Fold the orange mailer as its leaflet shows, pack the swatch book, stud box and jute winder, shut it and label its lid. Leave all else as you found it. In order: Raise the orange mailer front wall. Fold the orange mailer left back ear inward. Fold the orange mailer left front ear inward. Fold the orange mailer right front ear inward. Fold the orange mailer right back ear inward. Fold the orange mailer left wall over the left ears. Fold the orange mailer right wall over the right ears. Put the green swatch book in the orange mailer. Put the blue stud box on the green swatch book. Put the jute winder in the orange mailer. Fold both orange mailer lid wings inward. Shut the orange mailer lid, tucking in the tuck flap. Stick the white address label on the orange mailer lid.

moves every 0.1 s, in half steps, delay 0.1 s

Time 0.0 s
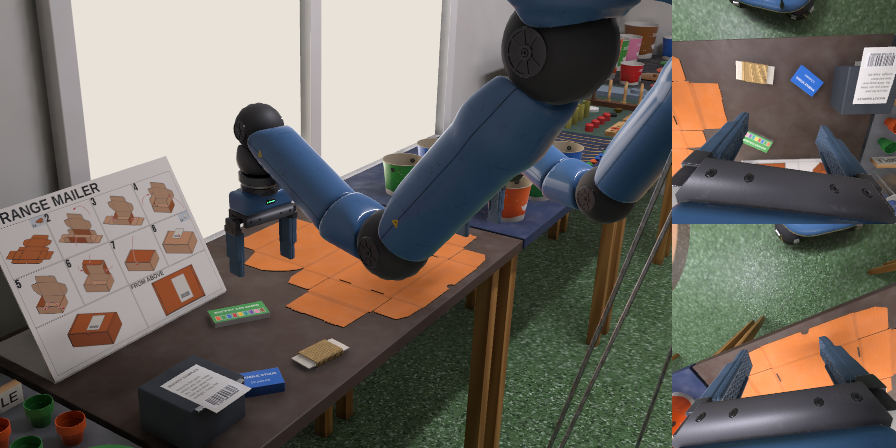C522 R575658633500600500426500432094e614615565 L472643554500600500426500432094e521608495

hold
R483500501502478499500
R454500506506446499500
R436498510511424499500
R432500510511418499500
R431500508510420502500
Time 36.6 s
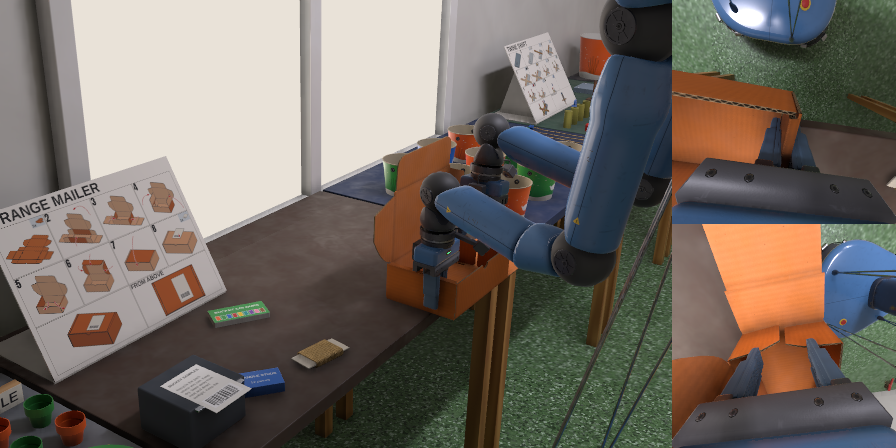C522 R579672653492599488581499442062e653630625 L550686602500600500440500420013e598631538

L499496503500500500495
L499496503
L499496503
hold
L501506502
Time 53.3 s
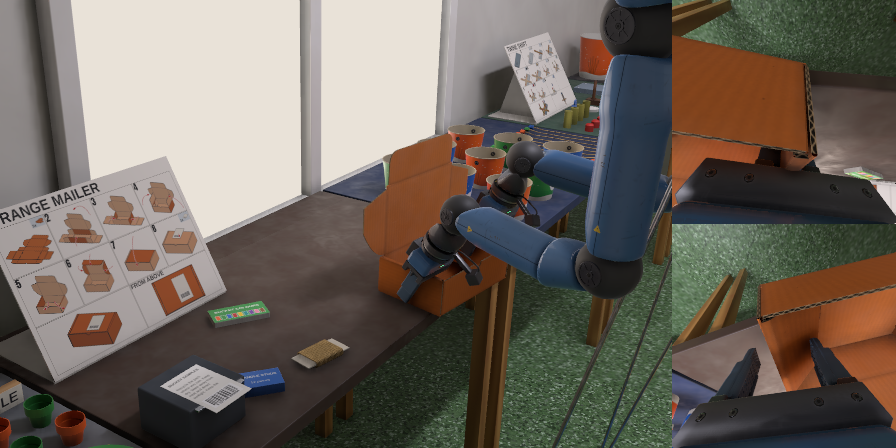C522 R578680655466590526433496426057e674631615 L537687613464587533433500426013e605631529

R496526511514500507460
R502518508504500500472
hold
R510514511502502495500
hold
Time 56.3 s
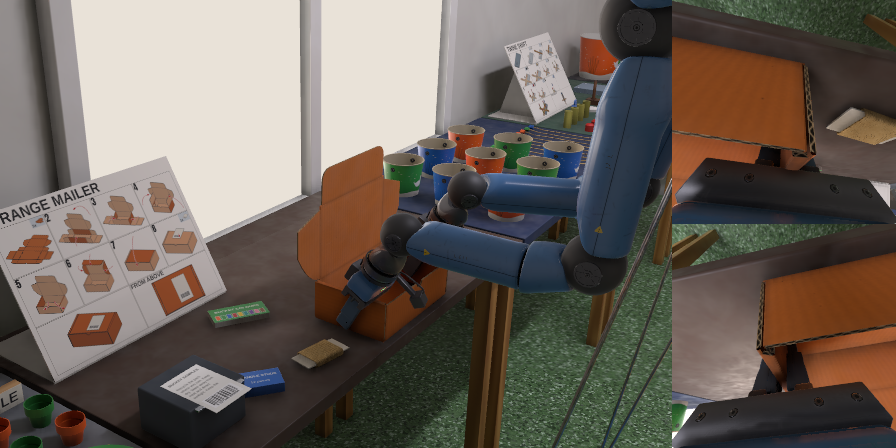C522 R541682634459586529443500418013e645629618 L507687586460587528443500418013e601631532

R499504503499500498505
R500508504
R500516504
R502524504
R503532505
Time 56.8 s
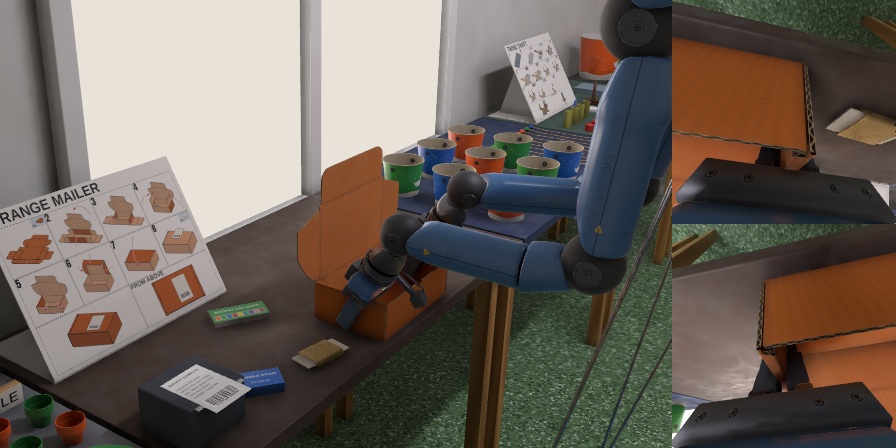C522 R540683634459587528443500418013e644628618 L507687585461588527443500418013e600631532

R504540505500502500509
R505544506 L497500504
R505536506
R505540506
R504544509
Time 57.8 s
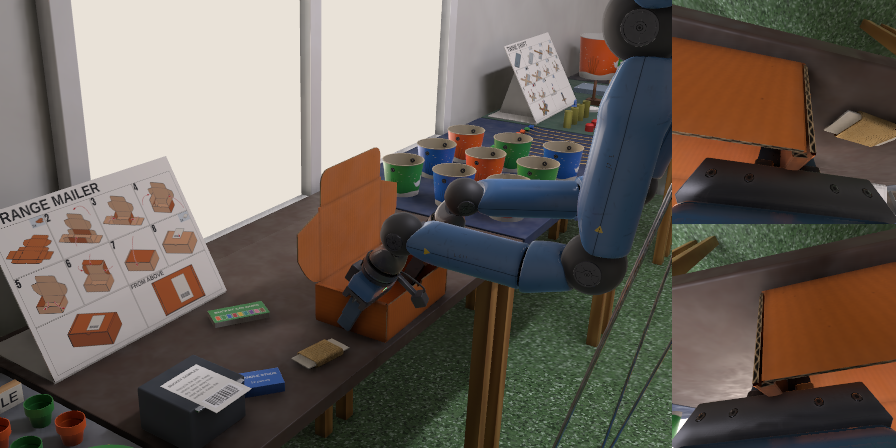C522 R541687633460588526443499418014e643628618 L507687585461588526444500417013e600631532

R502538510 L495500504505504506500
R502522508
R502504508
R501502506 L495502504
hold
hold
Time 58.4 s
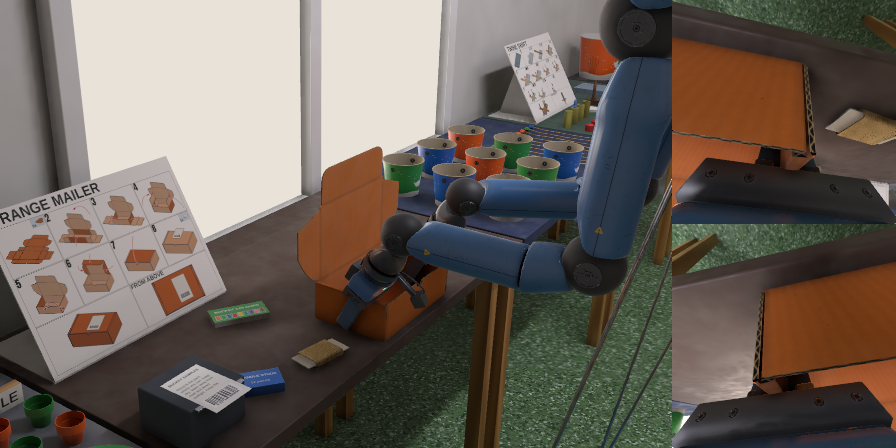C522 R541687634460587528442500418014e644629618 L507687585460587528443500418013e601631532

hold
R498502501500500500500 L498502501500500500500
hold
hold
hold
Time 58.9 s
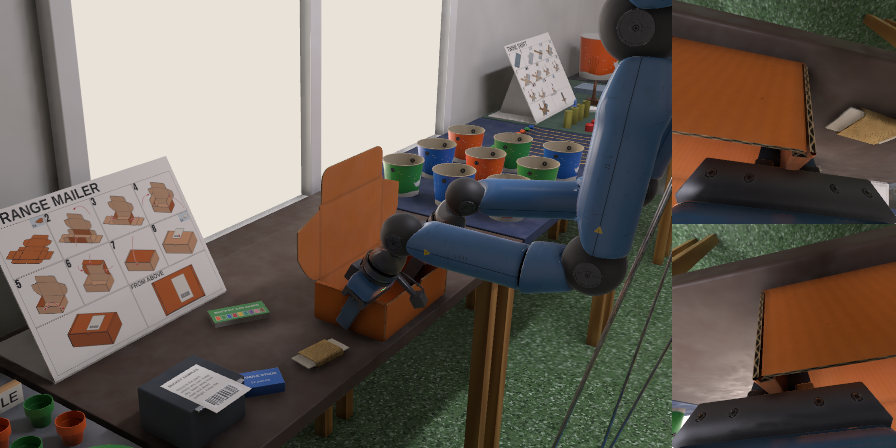C522 R541687634460587528442500418014e644628618 L507687585460587528443500418013e601631532

R500500500500500500500 L500500500500500500500
hold
R500500500 L500500500
hold
R500500500501500502520 L500500500500500500521
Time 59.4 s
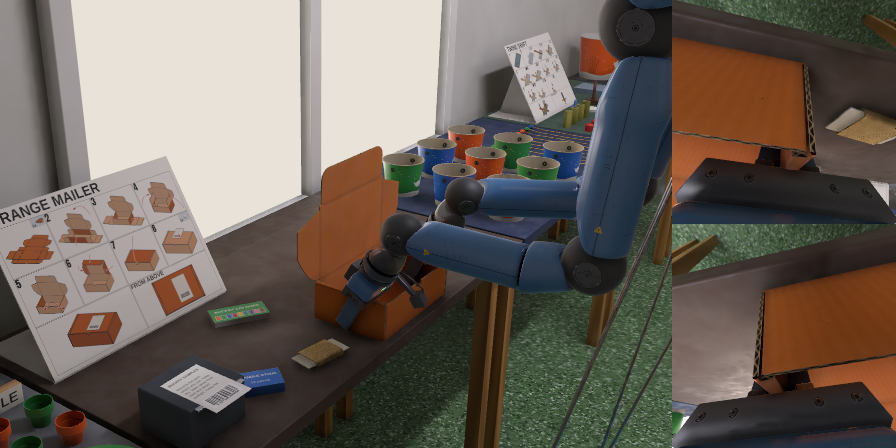C522 R541687633460588527442500418014e644628618 L507687585460587528443500418013e601631532

hold
hold
R500500500
hold
hold
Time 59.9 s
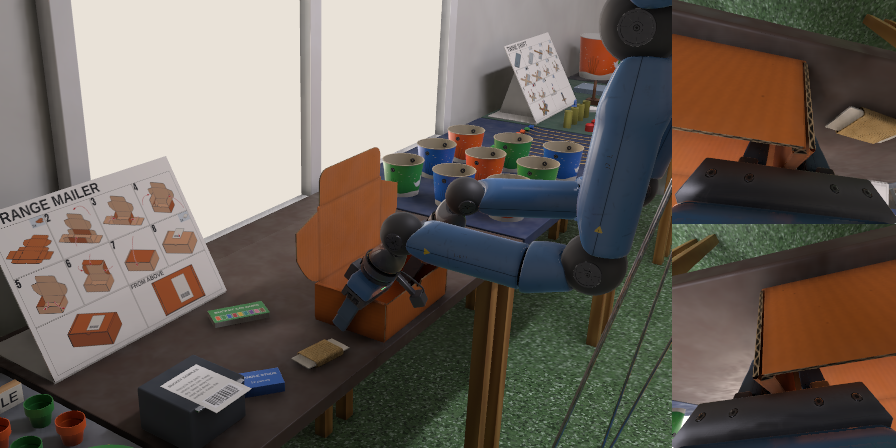C522 R541686633460587528442499418034e644628618 L507686585460588528443500418034e601631532

L500502500
R511480495497500493500 L511480495496502495500
R525448488489500481500 L526448485488502484500
R535424479484498475500 L536422479483500473500
R537414476479498470511 L537414476479498470540
R544414499490490474500 L516410473484494476540
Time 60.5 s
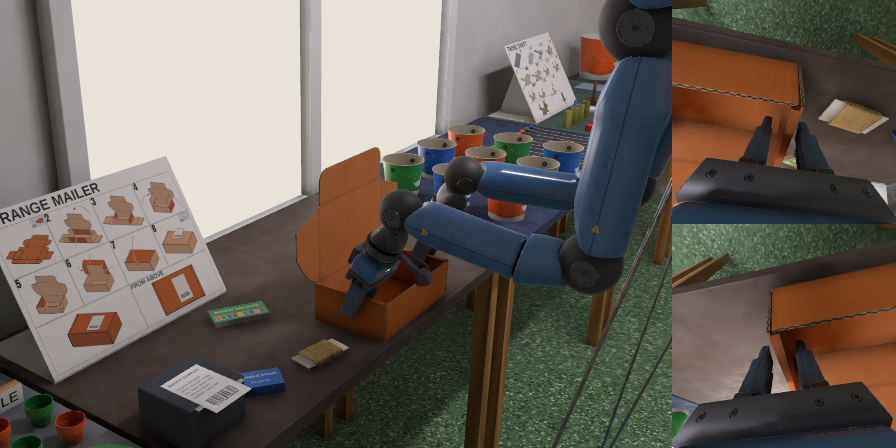C522 R547675630473594519443500418034e641628618 L512674582473594519443500418034e597631534

R553420537508474485500 L478408468492486488540
R567446568522458490500 L446422455498474496540
R583476587528446489500 L424444441500462500540
R591494594529442491500 L415456432500456500500
R589496595529442495500 L413454432500454500500
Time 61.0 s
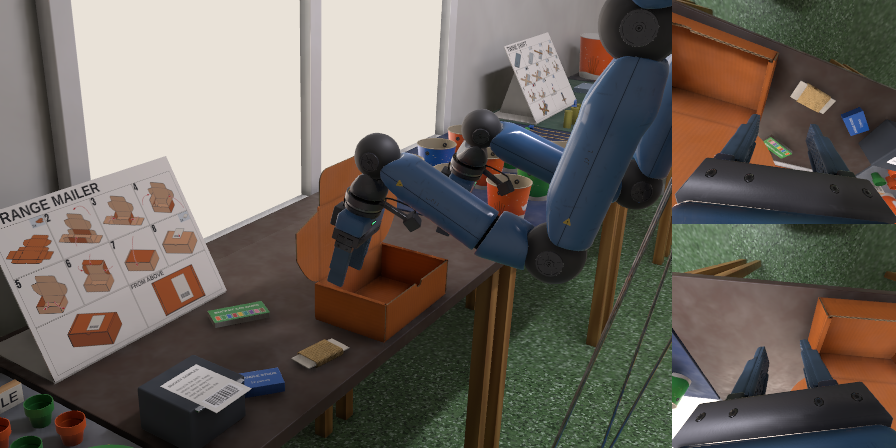C522 R564660644479595524475518405045e654631620 L501654570477597509463500407079e581628538

R588492593529442500500 L438464452498464501500
R589488591529442504500 L473484480
R588486589528446507500
R584488584526454508500 L503498501500500500500
R562490562519466507500
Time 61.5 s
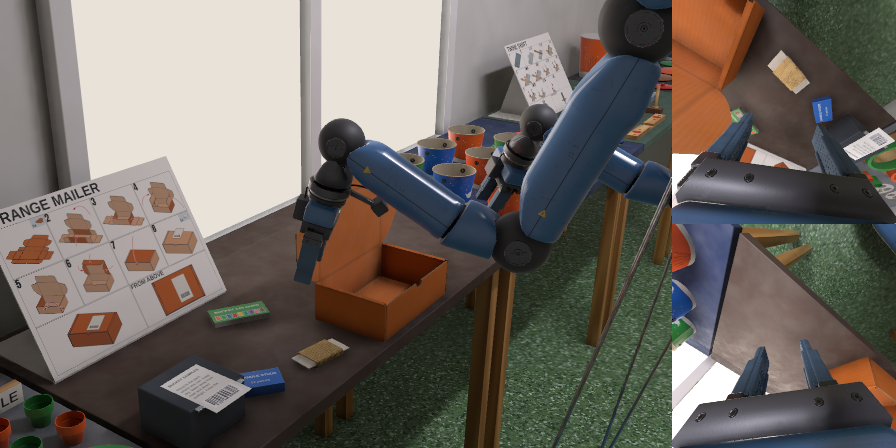C522 R588658669462587531523541412045e678630610 L490648562476597504483500402083e574625539

R531494532511482504500
R509498514505494502500
hold
hold
hold
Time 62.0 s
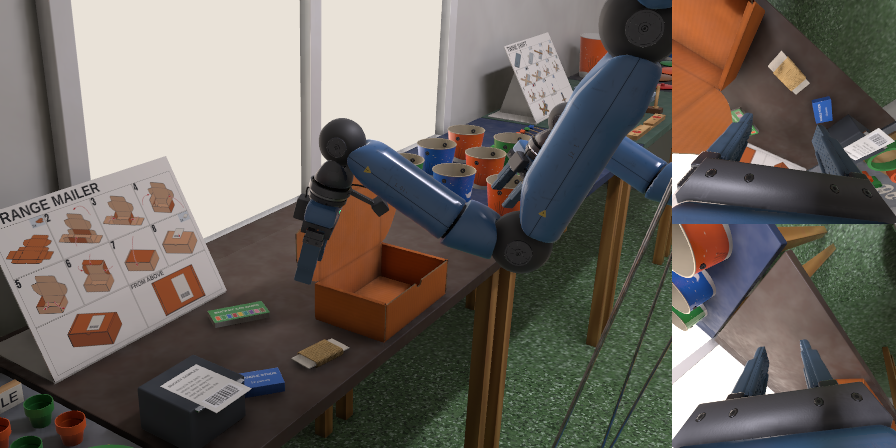C522 R594657675455584532532548419045e680630607 L490649562476597504483500402083e574625539

hold
hold
B501501500
B504508500
B509520500
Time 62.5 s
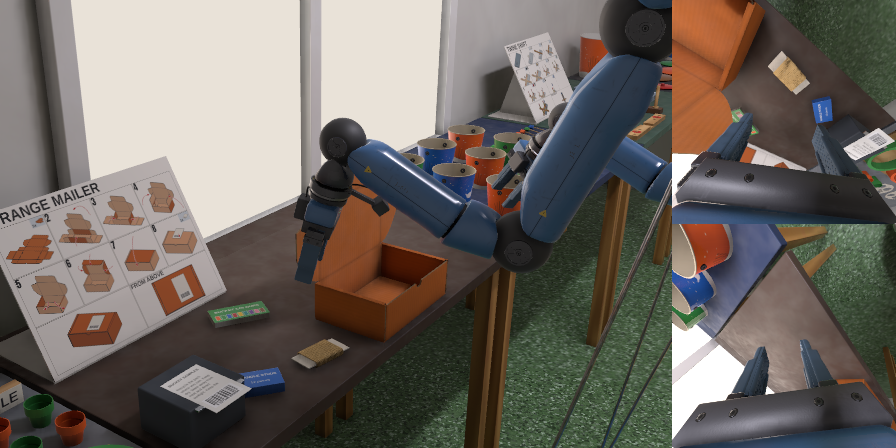C522 R594657675455584532532548419045e678630606 L490648562476597504483500402083e572625538

B515533499
B520543499
B524550499
B525553499
B525553499
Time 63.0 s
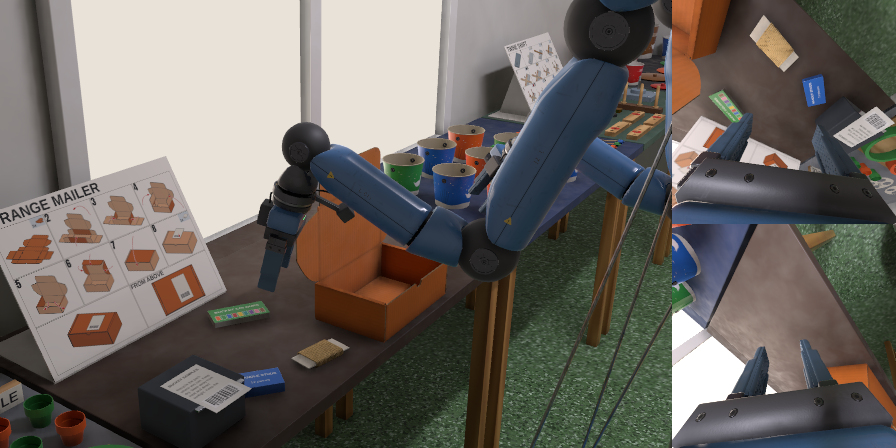C522 R574656663455584532532548418045e656630593 L469649550476597504482500402083e550625525

B523549499
B520542499
B515532499
B509520500
B503508500
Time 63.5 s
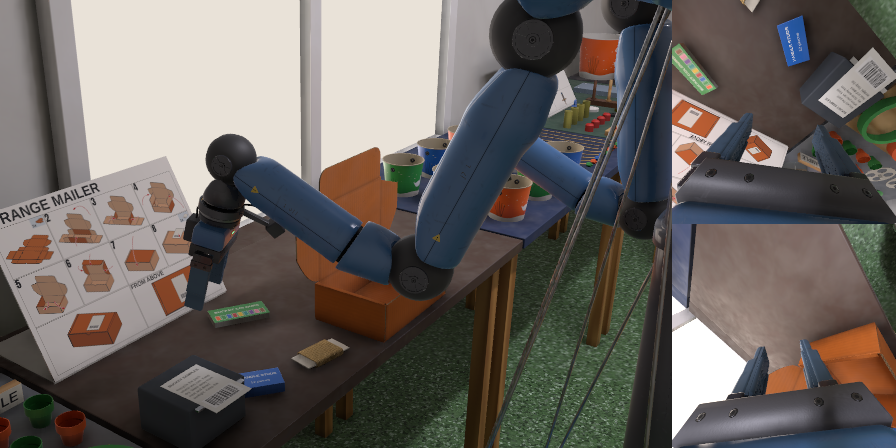C522 R551657650456584532532548418045e636630582 L446649538477597505482500402083e530625514

hold
hold
hold
hold
L494504496
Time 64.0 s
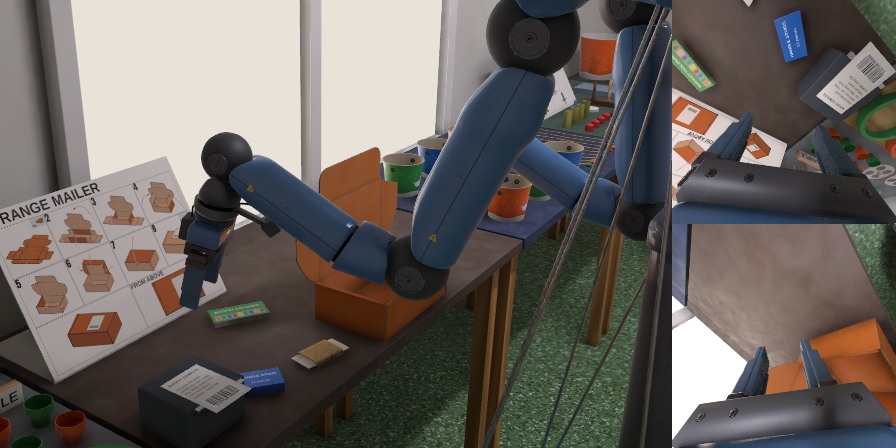C522 R552657651455584532532548418045e636630582 L447648538476597504482500402083e530625514

hold
hold
hold
R503500501
L502502508500496500500
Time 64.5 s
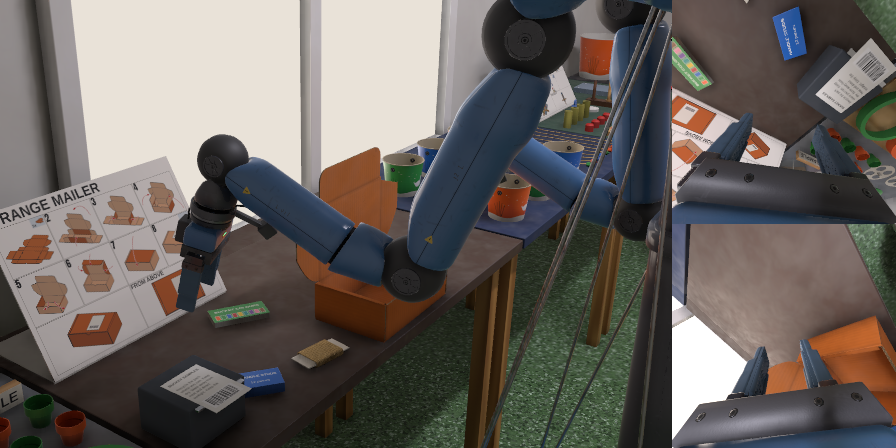C522 R552657650456584532532548418045e636630582 L446648537476597504482500402083e529625514

L501518548500476496500
L501534592499456489500
L502540614500448487500
L504542617500450487500
L509544617503456488500
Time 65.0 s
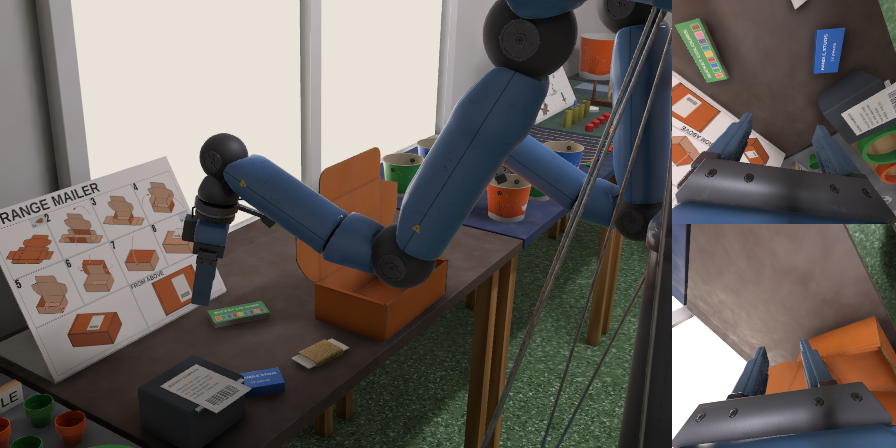C522 R551657650456584532532548418045e636630582 L447656557484599497514500401083e523621525

L515544617505464487500
L521544616507476488500
L527546613508486489500
L526560594507492490500
L522570571505496491500
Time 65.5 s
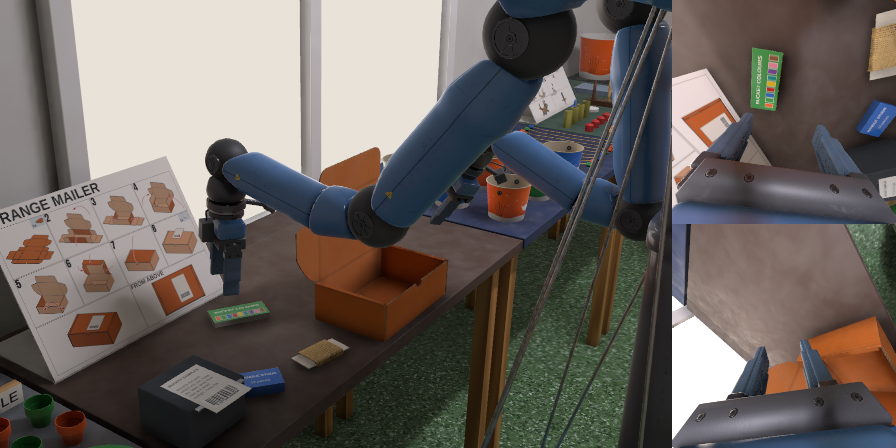C522 R551657650456584532532548418045e636630582 L453669589496600498538500408083e517611541

L514550540504500494500
L506522517
hold
L500502500502500499500
L499500498
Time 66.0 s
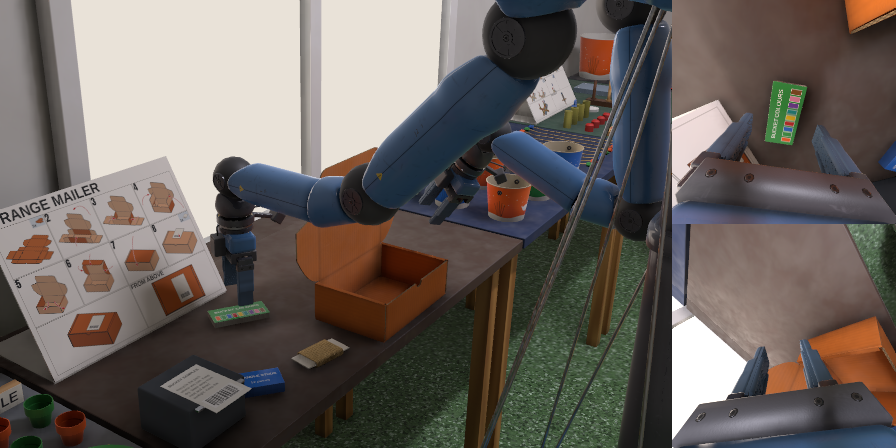C522 R551657650456584532532548418045e636630582 L455678596500600500539500408083e515608545

hold
L500504500500500500494
L501520502
L503534501500498500500
L502540499
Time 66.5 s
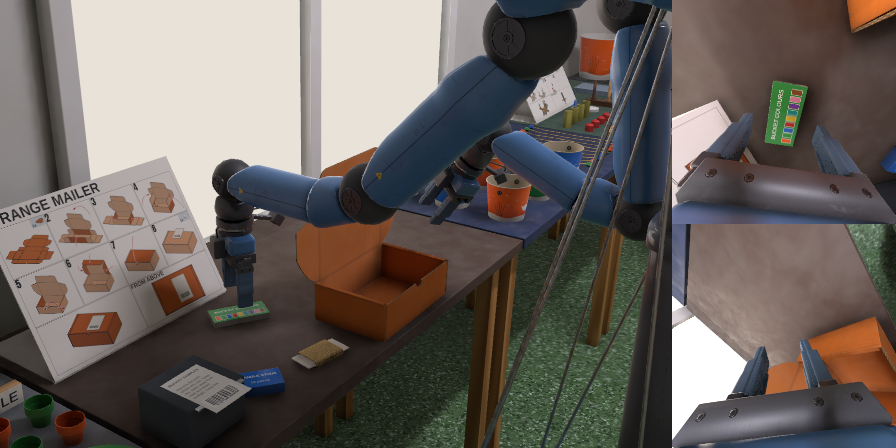C522 R552657650456584532532548418045e636630582 L456681597500600500539500408077e514607545

L500538500
L500526500
L500514500500500500470
L500506500
L500504500
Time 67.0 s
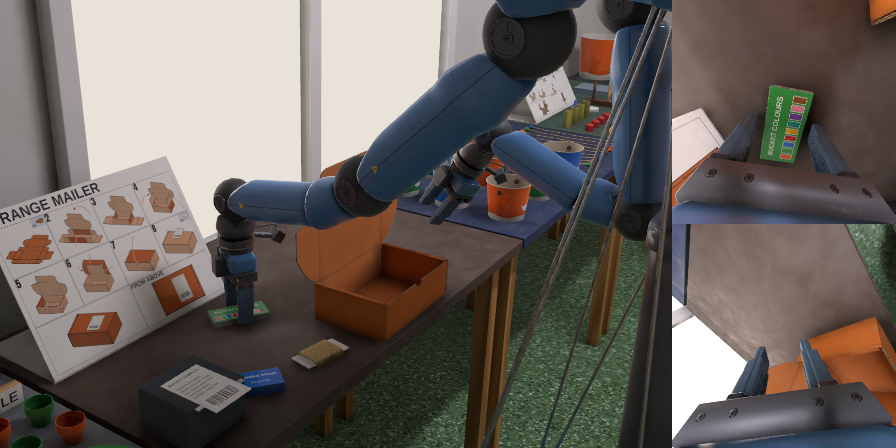C522 R551657650456584532532548418045e636630582 L456689596500600500540499408056e513605547

L500502500
hold
L500502500501500502495
hold
L500502500500500500500
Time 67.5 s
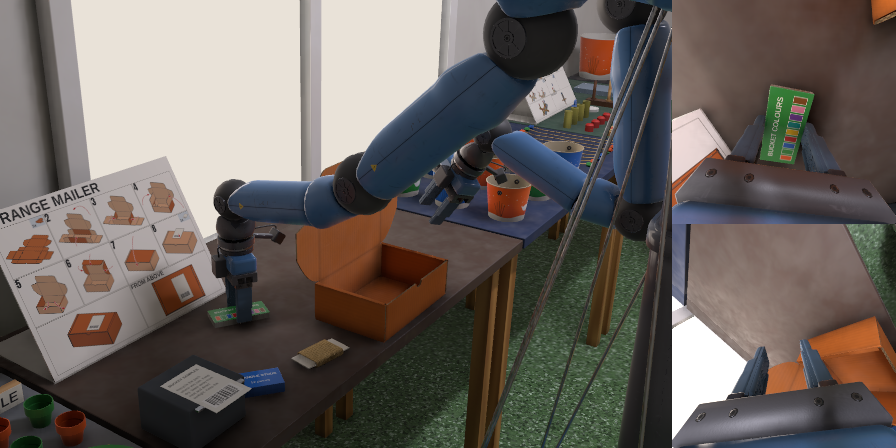C522 R552657650456584532532548418045e636630582 L456689597500600500540500408051e513605547

hold
hold
L500486500
L501468497
L499442485506496499500
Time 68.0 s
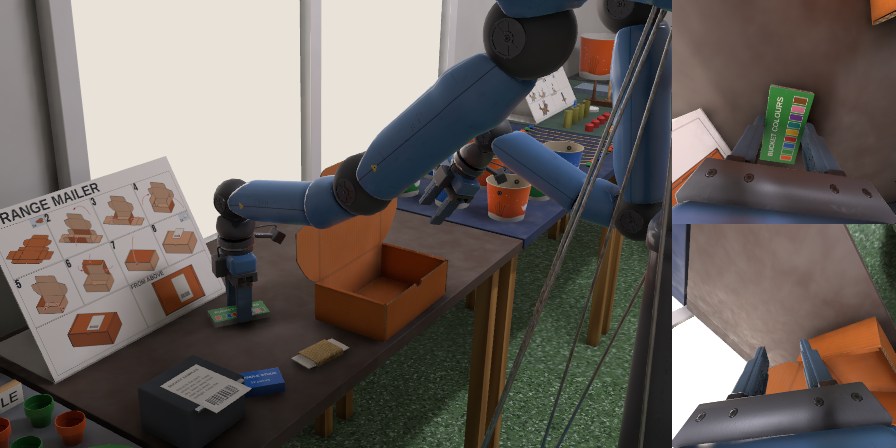C522 R551657650456584532532548418045e636630582 L456687597500600500540500408051e514607546

L500422467511492499500
L503420446512488497500
L508428419516482492500
L520438402518484492500
L543450398517494494500
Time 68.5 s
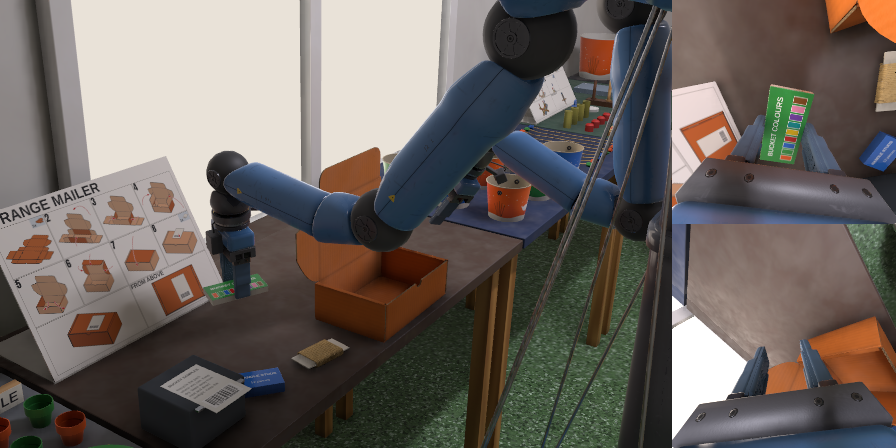C522 R551657650456584532532548418045e636630582 L457667582502599512550509414051e523619529

L569462412513508500500
L598476441509526509500
L620488468502538514500
L629496488499546516500
L630502503496552515500
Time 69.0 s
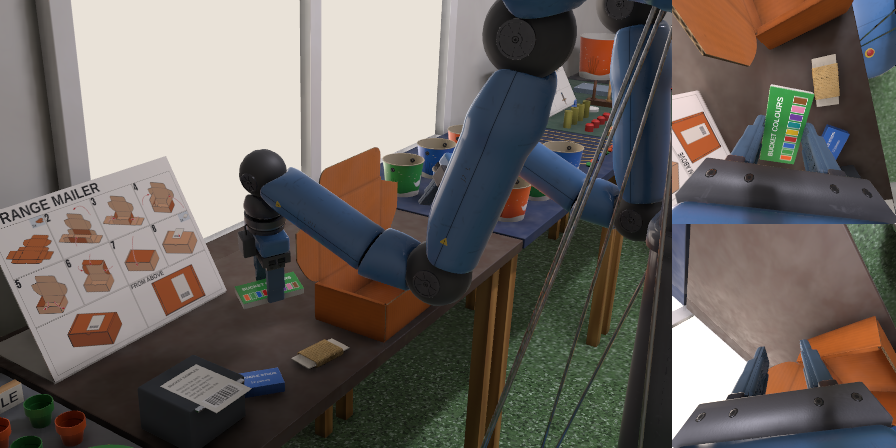C522 R552657650456584532532548418045e636630582 L480660565499598521532520407051e548630513

L628506513495558513500
L626506523494562511500
L622504534493564510500
L615502552493564510500
L601500574495562509500
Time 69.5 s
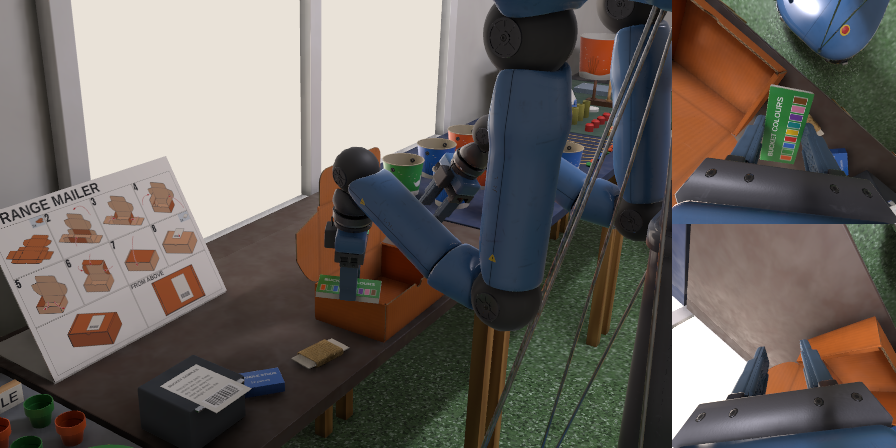C522 R552657650456584532532548418045e636630582 L514661570497599516475515404051e563631502

L580496595496554506500
L555492613495538503500
L533490626492522502500
L515492630490510498500
L506508621487502495500
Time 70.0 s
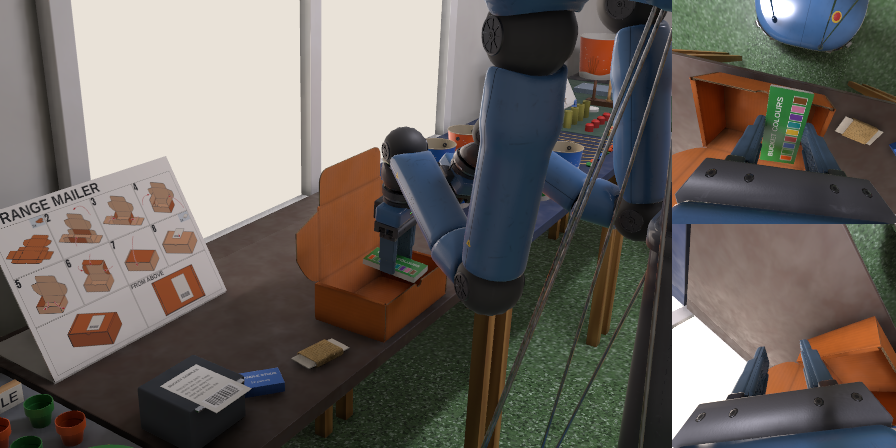C522 R551657650456584532532548418045e636630582 L531659598498599511442508419051e555629525

L504536607483498497500
L503560578487498500500
L503570539
L500574509500500500500
L499576498
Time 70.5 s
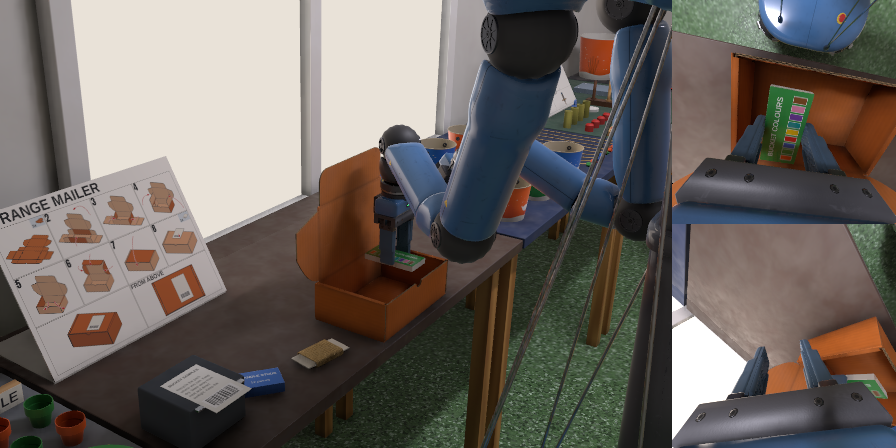C522 R552657650456584532532548418045e636630582 L532673619500600500443500418051e552623541

L499568498
L500554500
L501538502
L500520500
L500508500500500500514
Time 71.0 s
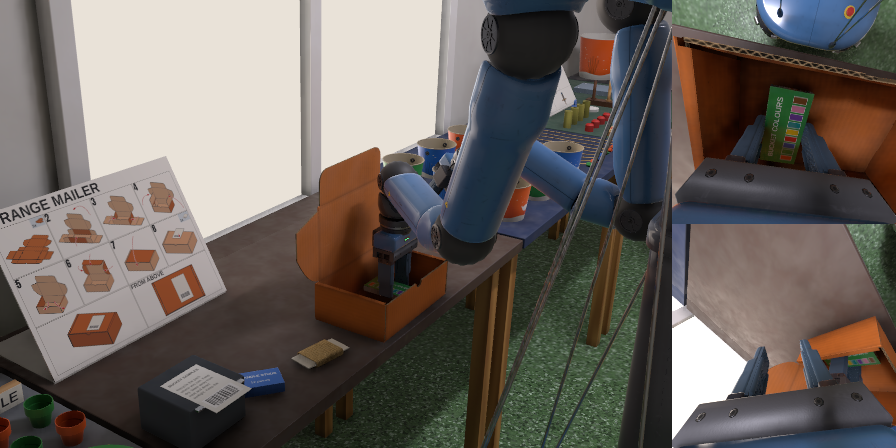C522 R551657650456584532532548418045e636630582 L532688618500600500443500418051e552623541

hold
hold
hold
hold
hold
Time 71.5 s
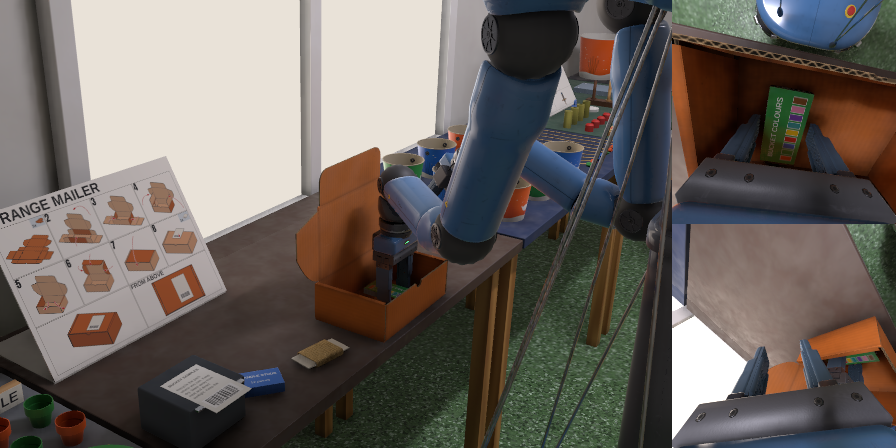C522 R551657650456584532532548418045e636630582 L532688618500600500443500418065e552623541

hold
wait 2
L500462500
L500424500
L500410500
L501412493500500500519
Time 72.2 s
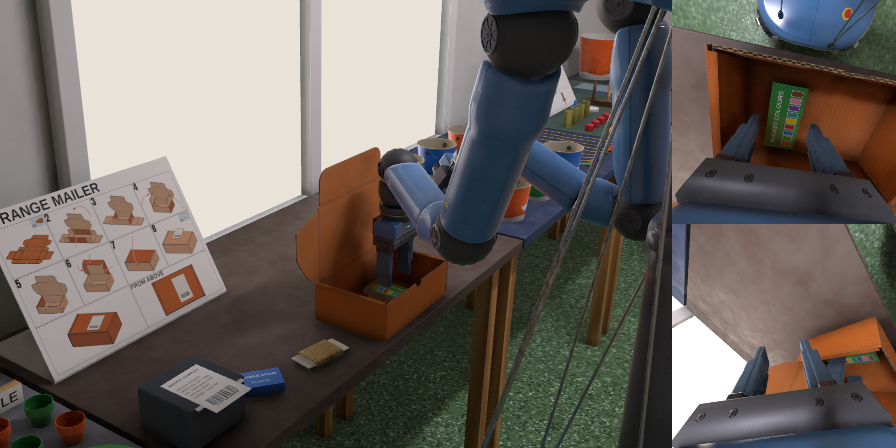C522 R551657650456584532532548418045e636630582 L532675618500600500443500418065e552623541

L498416472504500503500
L494428445505498506500
L490462417506498508500
L480496397504500509500
L461514397
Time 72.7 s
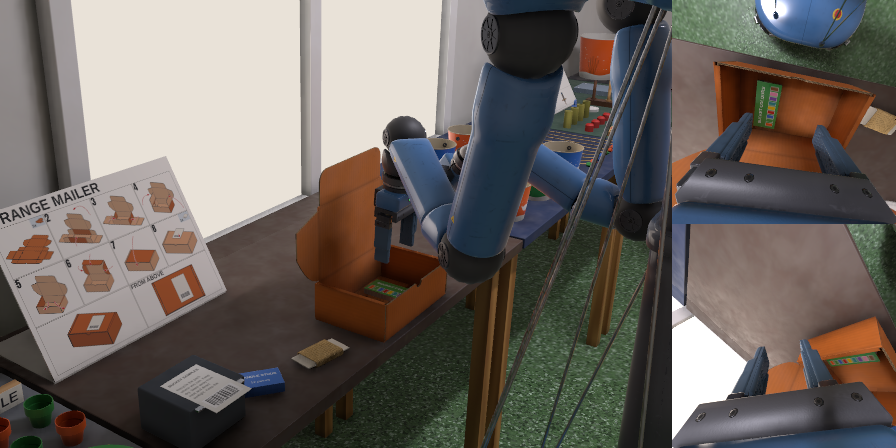C522 R552657650456584532532548418045e636630582 L529661602494600505443501418084e554629526

L438518410496500500500
L423520430490500493500
L422520451490500489500
L444514471494500492500
L474506488498500496500
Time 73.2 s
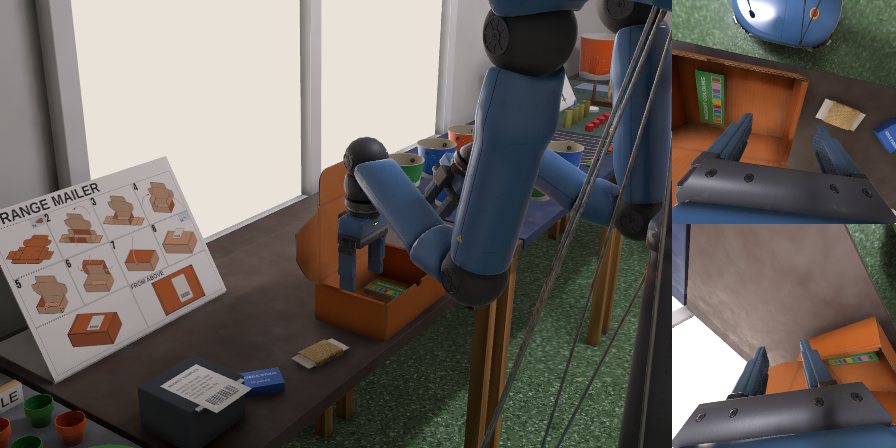C522 R551657650456584532532548418045e636630582 L511666585500600500443500418084e552630519

L496502495
R502498499 L501500497
hold
hold
hold
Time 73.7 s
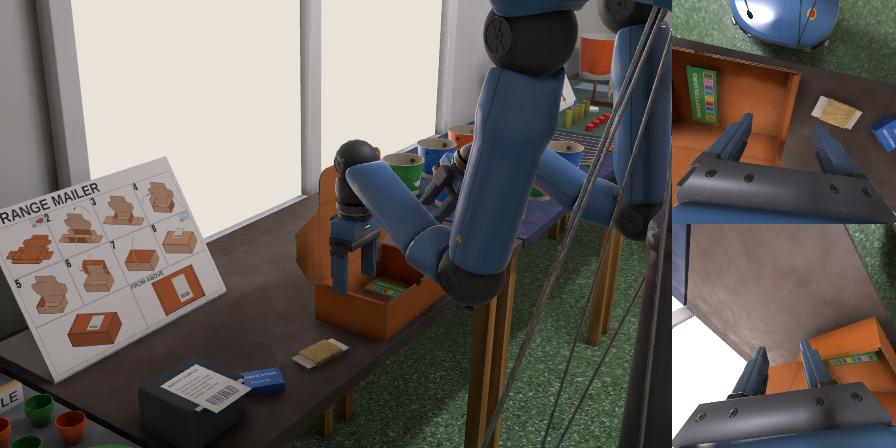C522 R552657650456584532532548418045e636630582 L511666584500600500443500418084e552630519

R500490500e500490500 L500490500e500490500
R500474500e500474500 L500474500e500474500
R500464500e500464500 L500464500e500462500
R502466499e500464500 L500466500e500466500
R502478499e502478499 L500480500e500478500
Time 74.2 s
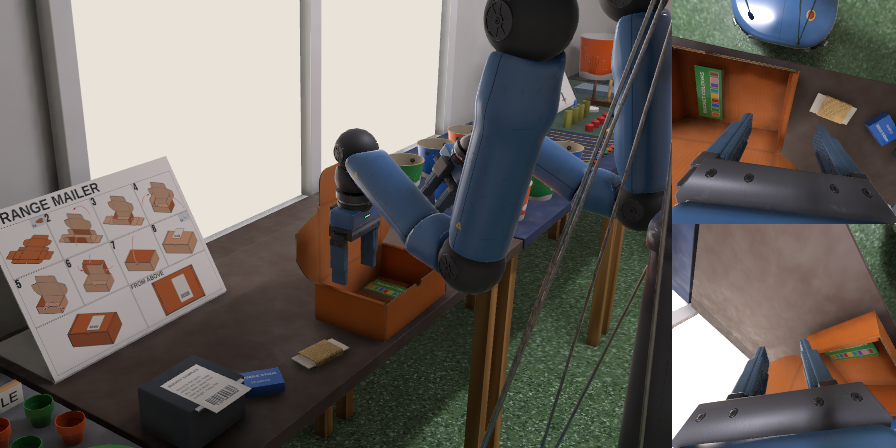C522 R552650650456584532532548418045e636623582 L510659584500600500443500418084e551623519

hold
hold
hold
hold
L502498499
R500500500 B497499500
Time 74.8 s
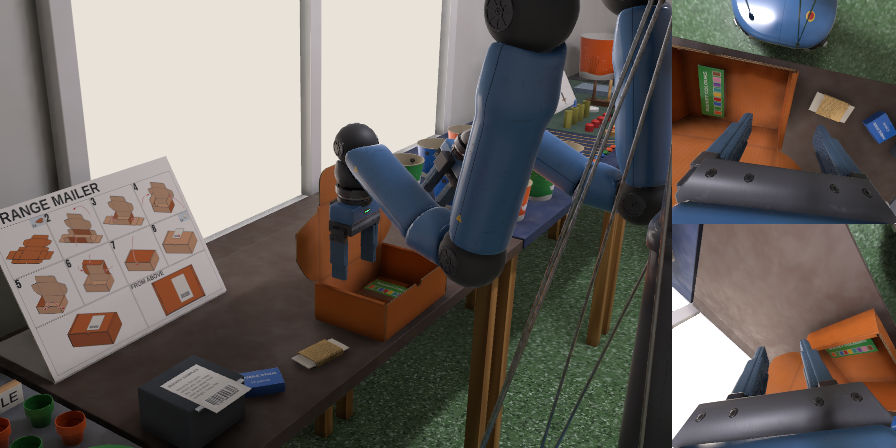C522 R552649650456584532532548418045e636622582 L510659584500600500443500418084e552622519

B487494501
B474488501
B464483501
B460482501
B463483502
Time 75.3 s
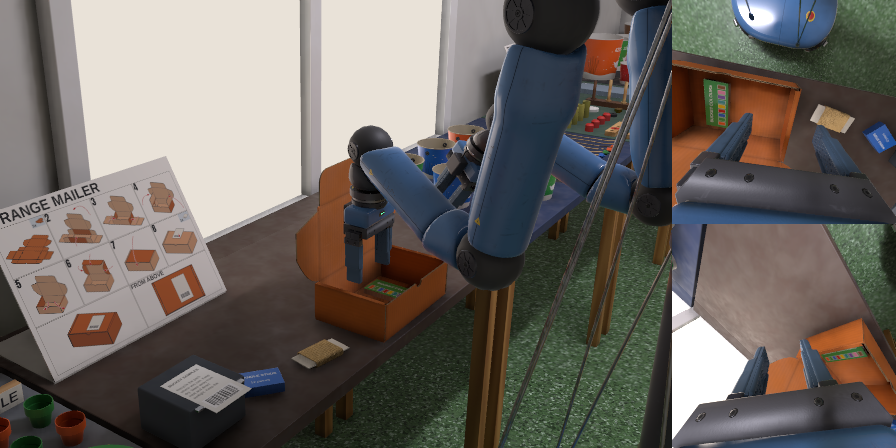C522 R563649648456584532532548418045e651622579 L523659582501600500444500417084e567622516

B472487501
B486493501
R486504502
hold
hold
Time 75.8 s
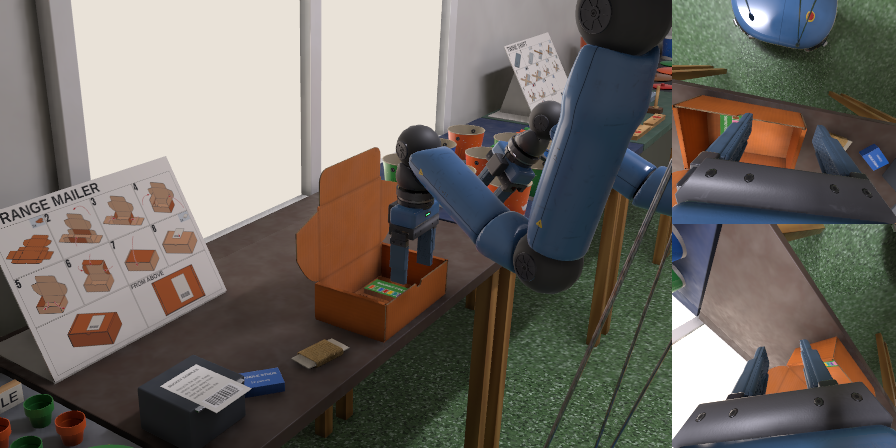C522 R575649645455584532532548419045e660622577 L535658579500600500444500417084e575622515

hold
hold
hold
hold
hold
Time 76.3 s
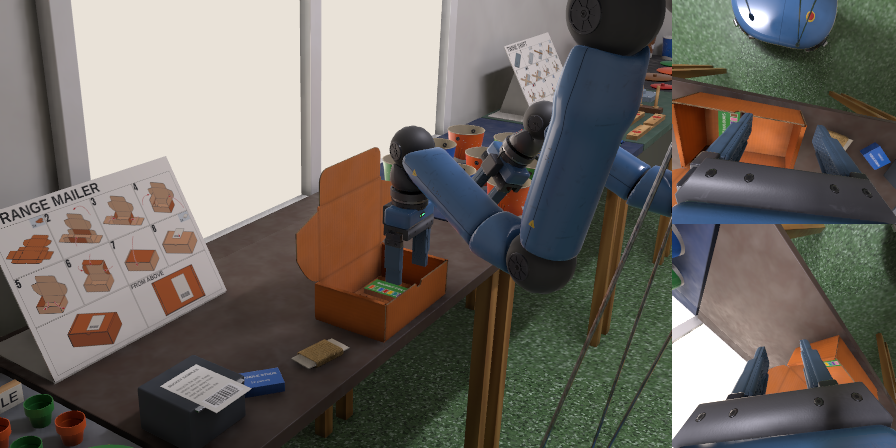C522 R575649645455584532532548419045e660622577 L534658579500600500444500417084e575622515

hold
L491502495500498500500
L460508470502482504500
L424518445503464507500
L404524432504458509500
